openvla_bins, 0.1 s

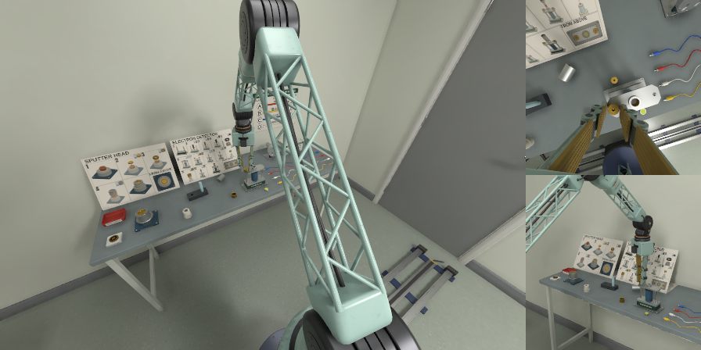R -103 -50 1073, 0 79 61, 100 -2 3, 33. Base. Camera 776, 0 -80 -61

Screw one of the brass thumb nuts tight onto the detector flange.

128 128 128 128 129 128 0 128 128 128
